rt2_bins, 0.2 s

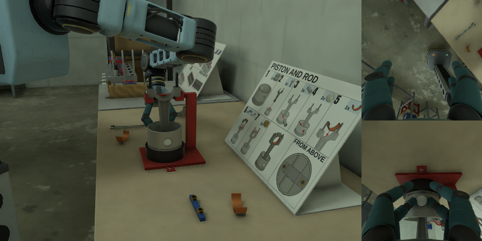R 383 -187 66, -36 -36 -86, 71 -71 0, 31, tips 19 -24 132, 19 23 131, -19 19 130, -19 -18 130. L 377 347 421, 0 0 -100, 0 -100 0, 112, tips 19 66 131, 19 -66 131, -19 -66 131, -19 66 131. Base. Camera -374 -741 416, 80 51 -33, 53 -85 0

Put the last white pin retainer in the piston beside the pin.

0 128 128 128 128 128 128 173 128 126 128 128 130 128 128 131 128 128 125 128 128 128 128 128 128 128 0 128 128 128 128 128 128 128 128 128 128 128 128 128 128 128
